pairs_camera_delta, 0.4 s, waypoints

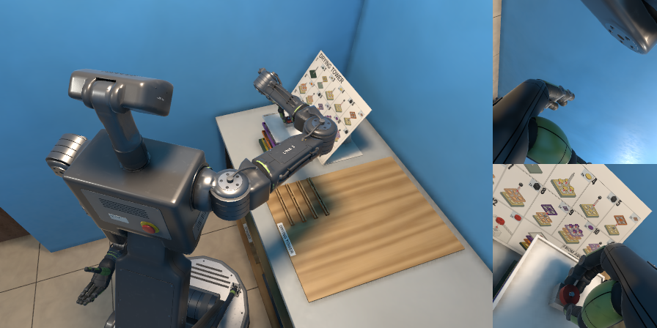R 165 -178 1261, 2 64 77, 97 -19 14, 17, tips 10 30 123, 24 62 125, 5 61 124, -10 43 56, -22 42 51. L -566 431 1150, -34 -4 -94, 7 -100 2, 96, tips 15 12 123, 21 -106 124, 4 -106 125, -13 -107 122, -28 -104 102. Base. Camera 1854, -1 -64 -77

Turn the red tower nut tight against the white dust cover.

R: position x=+0 y=+1 z=-1 rotation rx=+0.0 ry=+3.4 rz=+4.7 grip=-15 thumb thumb_x=+13 thumb_y=+27 thumb_z=-10 index index_x=-2 index_y=-12 index_z=-4 middle middle_x=+0 middle_y=-11 middle_z=-5 ring ring_x=+0 ring_y=+1 ring_z=+0 little little_x=+0 little_y=+0 little_z=+0 | L: position x=+0 y=+0 z=+0 rotation rx=-0.1 ry=+0.0 rz=+0.0 | base forward=+0 left=+0 turn_left=+0.0
